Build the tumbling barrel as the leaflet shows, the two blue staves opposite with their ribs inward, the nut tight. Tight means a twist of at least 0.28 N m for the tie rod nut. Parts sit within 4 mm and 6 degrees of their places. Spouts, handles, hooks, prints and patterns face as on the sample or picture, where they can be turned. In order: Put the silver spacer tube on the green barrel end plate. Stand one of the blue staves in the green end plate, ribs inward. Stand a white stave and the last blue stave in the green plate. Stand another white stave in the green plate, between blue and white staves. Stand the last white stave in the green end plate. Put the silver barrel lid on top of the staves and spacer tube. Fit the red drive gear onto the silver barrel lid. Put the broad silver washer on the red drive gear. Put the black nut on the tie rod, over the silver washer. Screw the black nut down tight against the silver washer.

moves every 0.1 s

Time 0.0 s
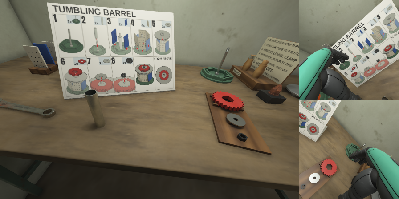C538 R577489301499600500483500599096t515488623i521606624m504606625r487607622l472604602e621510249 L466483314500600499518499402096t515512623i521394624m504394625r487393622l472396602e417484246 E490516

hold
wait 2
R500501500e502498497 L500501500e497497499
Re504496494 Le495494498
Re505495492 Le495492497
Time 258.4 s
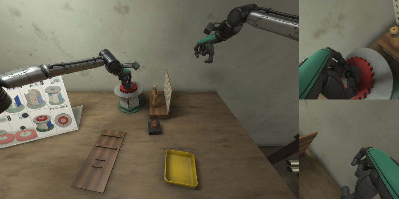C541 R563555389507599508465495593032t516514608i516580609m506543574r490540566l479539559e599520285 L467591382501600501483501401006t519468606i518439608m507457565r491459558l479460553e411533290 E500536

L499507500499510501500
L499508500499510501500m500499498r499499499l500499499
L499508500500510500500
L500508500500510500500
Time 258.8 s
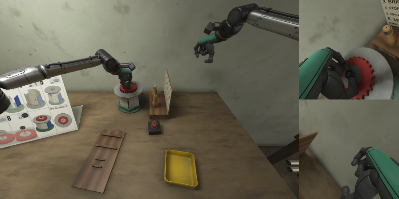C541 R563555389507599508465495593032t516514608i516580609m506543574r490540566l479539559e599520285 L466591382501600501470501405007t521469606i518439608m507456563r490458557l478459552e410534290 E500536

L500508500499510501500t498484492m500499500r500499499l500499499
L500508500499510501500
L500508500499510501500
L500508499499510501500
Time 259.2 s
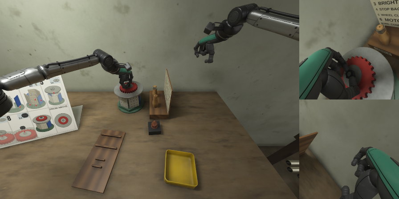C541 R563555389507599508465495594032t516514608i516580609m506543574r490540566l479539559e599520285 L466591382500600500459501409007t523469606i518439608m507455563r490458556l478458551e410536290 E500536

L500508499500511500500t495483491r500499500
L500508499500511500500
L500508499499510501500
L500508499499508501500
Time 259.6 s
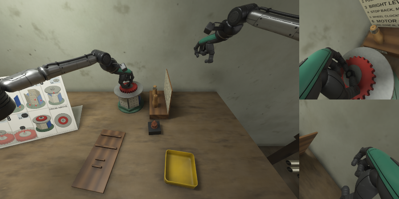C541 R563555389507599508465495594032t516514608i516580609m506543574r490540566l479539559e599520285 L466591382501600501446501416007t524469606i518439608m507455563r490457556l478458551e410538290 E500536

L500508499499506501500t494483491i504518489
L500508499499504501500
L499508499500504501500
L499508499500504501500
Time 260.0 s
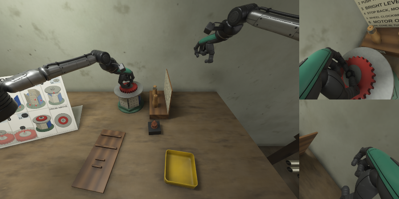C541 R563555389507599508465495593032t516514608i516580609m506543574r490540566l479539559e599520285 L467591382501600501442501418007t523469606i518439608m507455563r490457556l478458551e410538290 E500536

L499508499499505501500t494484491
L499508499499507500500
L499508500499509500500
hold
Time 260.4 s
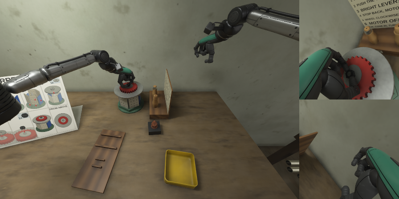C541 R563555389507599508465495593032t516514608i516580609m506543574r490540566l479539559e599520285 L467591382501600501436501423007t523469606i518438608m507455563r490457556l478458551e411540290 E500536

hold
Lt492484491
hold
L500501501500500500500
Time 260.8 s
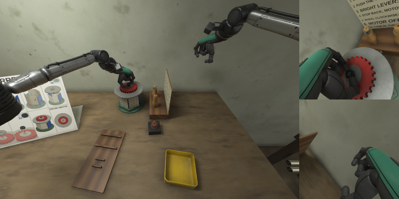C541 R563555389507599508465495593032t516514608i516580609m506543574r490540566l479539559e599520285 L467591382501600501435501424007t523469606i518439608m507455563r490457556l478458551e411540290 E500536

hold
hold
L499501501
L500500500500500500500t492483490i504519488
hold
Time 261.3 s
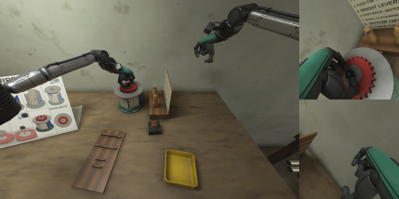C541 R563555389507599508465495594032t516514608i516580609m506543574r490540566l479539559e599520285 L467591382501600500436501423007t523469607i518439608m507455563r490457556l478458551e411540290 E500536

hold
hold
L500500500500500500500
hold
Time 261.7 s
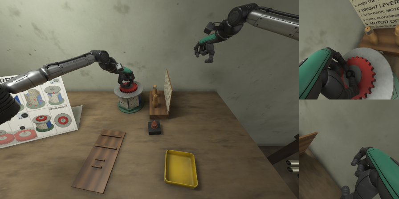C541 R563555389507599508465495594032t516514608i516580609m506543574r490540566l479539559e599520285 L467591382501600500437501422007t522469607i518439609m507455563r490457556l478458551e411539290 E500536

Lt491483490
hold
hold
Lt499491495i503512494
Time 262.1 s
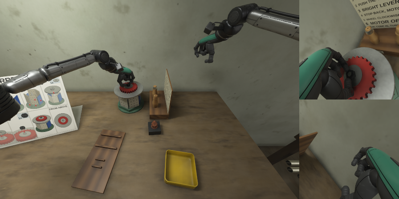C541 R563555389507599508465495594032t516514608i516580609m506543574r490540566l479539559e599520285 L467591382501600501437502422005t512467606i518439609m507455563r490457556l478458551e411539290 E500536

Lt508501501i500501500
Lt510505503i499497501
Lt507505502i498496501
Lt505504501i499496500
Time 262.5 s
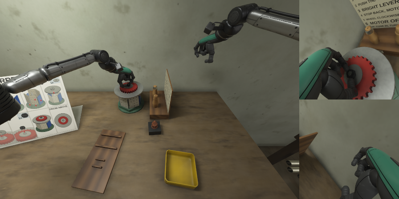C541 R563555389507599508465495594032t516514608i516580609m506543574r490540566l479539559e599520285 L467591382502600501437501423010t519470607i518437609m507455563r490457556l478458551e411539290 E500536

Lt502504501i499497500
Lt501507500i499492499m500501504r500501502l500501501
Lt498506499i499494499m500502507r500500504l501502505
Lt497504499m500502507r500501505l500501503
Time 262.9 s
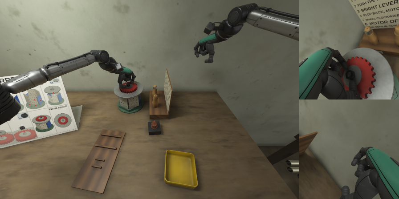C541 R563556389507599508465495594032t516514608i516580609m506543574r490540566l479539559e599520285 L467591382501600500437501423019t519477607i517430608m507457568r490457559l478459554e411539290 E500536

Lt497501499m500500506r500501503l501502505
L500498499500502501500t498499500m500499504r500503504l500501504
L499497499500504502500t499498500
L499493500m500500502r500501503l500500502
